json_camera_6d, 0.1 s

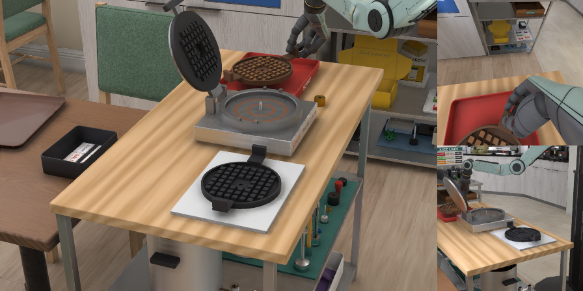R 236 -304 2297, -57 72 39, 70 18 69, 12, tips 20 42 147, 28 70 147, 4 75 146, -13 49 80. Base. Camera 1785, -3 -88 -48
{"arm": {"position": [0.236, -0.304, 2.297], "rotation": [-0.427, -0.668, 0.609, 0.700, 0.183, 0.691], "gripper": 0.012, "thumb": [0.020, 0.042, 0.147], "index": [0.028, 0.070, 0.147], "middle": [0.004, 0.075, 0.146], "ring": [-0.013, 0.049, 0.080]}, "base": [0.000, 0.000, 0.000]}

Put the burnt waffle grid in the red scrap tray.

{"arm": {"position": [0.237, -0.305, 2.295], "rotation": [-0.418, -0.669, 0.615, 0.684, 0.214, 0.697], "gripper": 0.000, "thumb": [0.027, 0.081, 0.127], "index": [0.027, 0.054, 0.140], "middle": [0.005, 0.059, 0.139], "ring": [-0.013, 0.049, 0.079]}, "base": [0.000, 0.000, 0.000]}
